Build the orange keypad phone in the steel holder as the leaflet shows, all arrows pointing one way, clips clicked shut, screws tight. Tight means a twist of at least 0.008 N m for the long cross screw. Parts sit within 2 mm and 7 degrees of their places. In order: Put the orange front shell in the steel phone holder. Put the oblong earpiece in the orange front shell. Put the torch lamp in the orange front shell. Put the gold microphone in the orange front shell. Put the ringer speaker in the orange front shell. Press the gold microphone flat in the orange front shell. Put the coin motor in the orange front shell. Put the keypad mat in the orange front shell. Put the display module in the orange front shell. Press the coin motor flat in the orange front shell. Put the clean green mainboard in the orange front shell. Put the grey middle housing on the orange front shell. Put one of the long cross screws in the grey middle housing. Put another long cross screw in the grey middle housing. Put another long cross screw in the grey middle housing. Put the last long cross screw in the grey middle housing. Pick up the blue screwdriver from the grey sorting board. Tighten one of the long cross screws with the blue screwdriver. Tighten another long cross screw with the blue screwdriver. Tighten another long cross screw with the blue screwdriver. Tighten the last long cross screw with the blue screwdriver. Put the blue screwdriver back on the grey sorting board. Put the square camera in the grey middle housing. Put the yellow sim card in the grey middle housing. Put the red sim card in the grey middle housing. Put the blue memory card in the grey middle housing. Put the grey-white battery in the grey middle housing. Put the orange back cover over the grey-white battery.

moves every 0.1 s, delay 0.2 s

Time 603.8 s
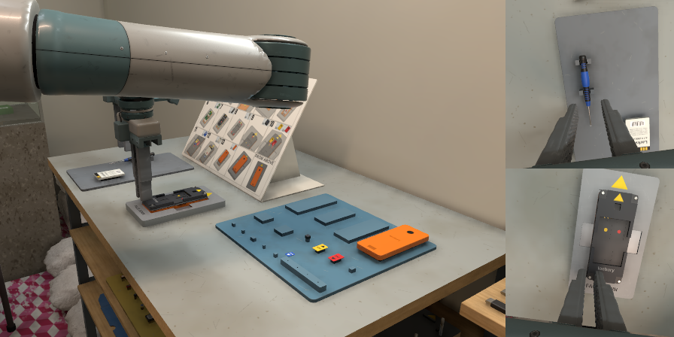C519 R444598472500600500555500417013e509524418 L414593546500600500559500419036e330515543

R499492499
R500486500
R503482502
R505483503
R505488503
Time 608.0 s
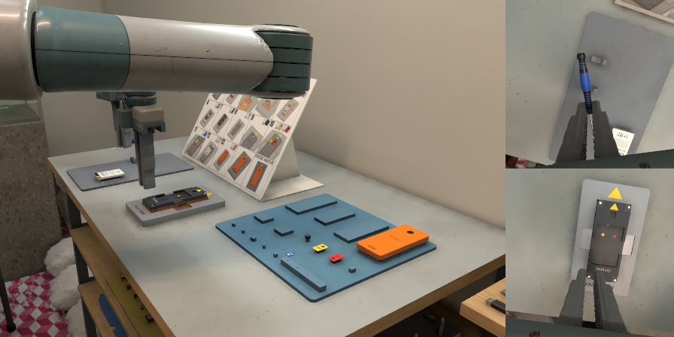C519 R446591473500600500555500417013e509521418 L414590545500600500590500456009e330507543

L503491493500449500500e505492498
L503491492500449500500e506494498
L503492492500449500500e505495498
L503492492500449500500e505495498
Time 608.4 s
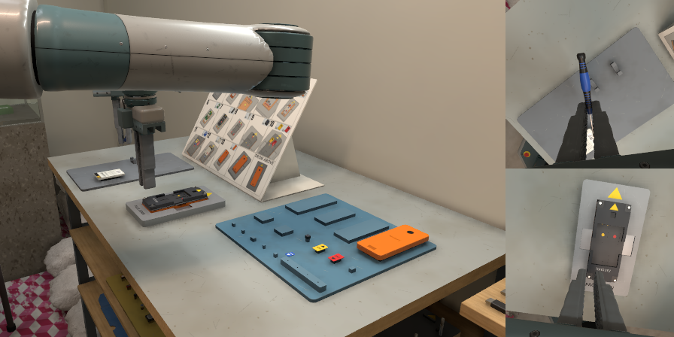C519 R446591473500600500555500417013e509520418 L415587543500600500597500524009e331503542

L503493492500449500500e505495498
L503493492500449500500e507492497
L503494491500449500500e507493497
L504494491500449500500e506494497
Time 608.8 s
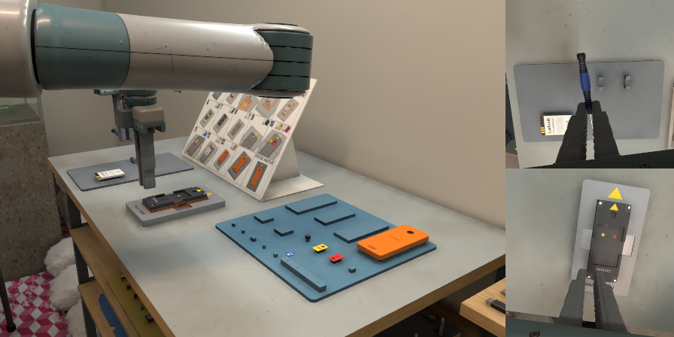C519 R446591474500600500555500417013e509520418 L417585540500600500565500576009e333500541

L504495490499449499500e508493497
L504495490499449499500e508494497
L504495490500449500500e507495497
L504496490500449500500e508496497
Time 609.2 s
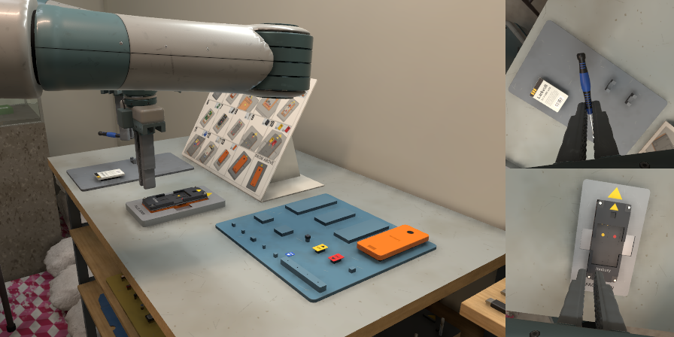C519 R446591474500600500555500417013e509520418 L419583537501600500508500600009e335497540

L504496491500449500500e509493496
L504497490499449500500e508493496
L504496490499449500500
L504497490500449500500
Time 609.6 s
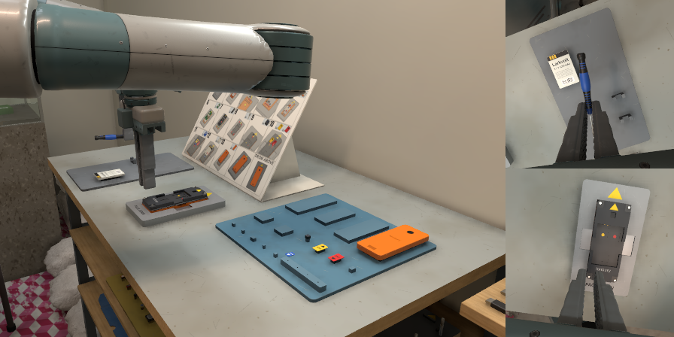C519 R446591473500600500555500417013e509520418 L420582534500600500449500586009e337494539

L504497490500449500500
L504498490500449500500e509492495
L504497490500449499500
L504497490500449499500
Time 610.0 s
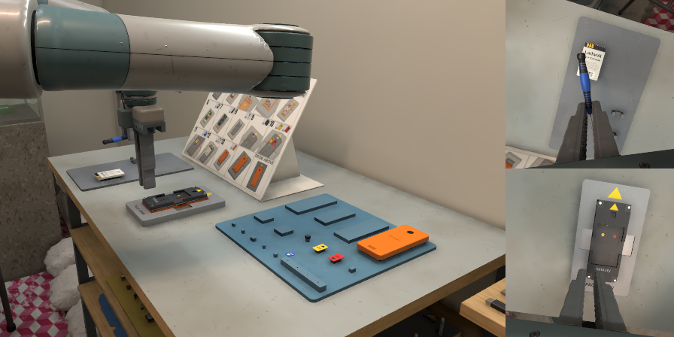C519 R446591473500600500555500417013e509520418 L422581531500600500412500547009e339493538

L504498490500449499500
L504498490499449500500e511492494
L505498490499450499500
L505498489496455498500
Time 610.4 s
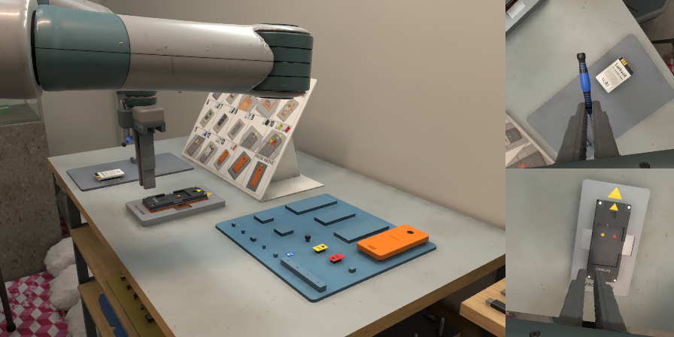C519 R446591473500600500555500417013e509520418 L424581527500600500402500479009e343488536

L506499487492463495500
L507498486484475489500
L509498485479485483500
L509497485476492479500
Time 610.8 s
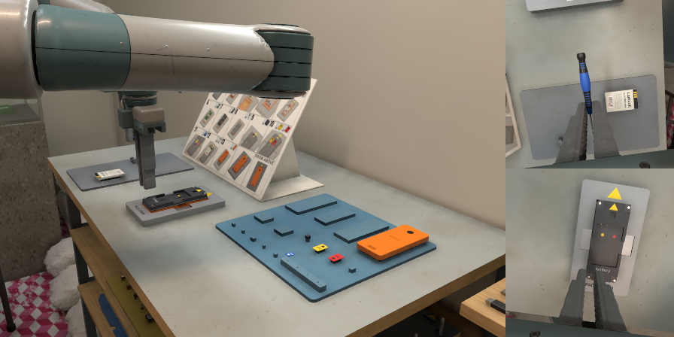C519 R446591473500600500555500417013e509520418 L427581523507600493423501436009e341488537

L510495484476494477500e453544519
L511494484476495477500e455547515
L511493484476495476500
L511493485477495476500
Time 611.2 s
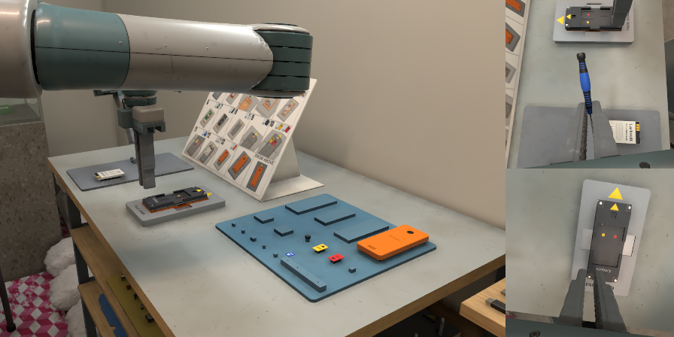C519 R446591474500600500555500417013e509520418 L430580518529591470429500430009e329498542

L510492486477494475500
L510491487478494475500
L509491487478494474500
L509490488479495474500
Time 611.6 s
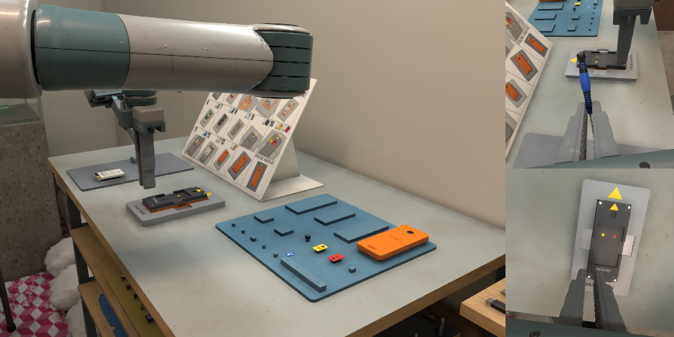C519 R446591474500600500555500417013e509520418 L434578513555568451434500425009e315517545

L509490488479495473500
L510489487479494473500
L509490487481494474500
L506493490487496482500
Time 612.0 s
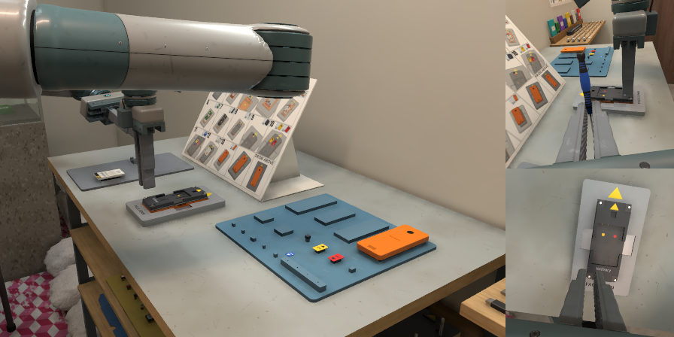C519 R446591474500600500555500417013e509520418 L438574509576529442439500421009e303549539

L503496494493498490500
L501497497
hold
hold
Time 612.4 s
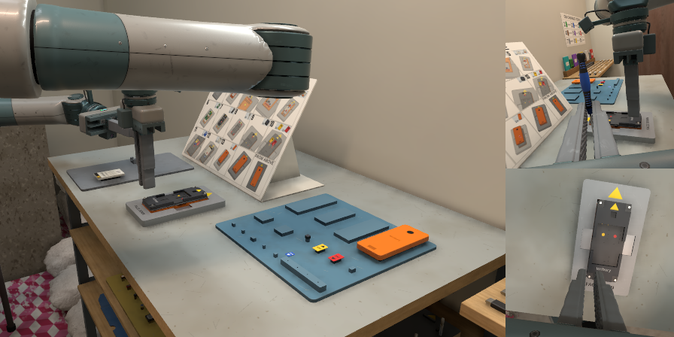C519 R446591474500600500555500417013e509520418 L440572506581509443442500418009e301564532

hold
hold
hold
L500499498
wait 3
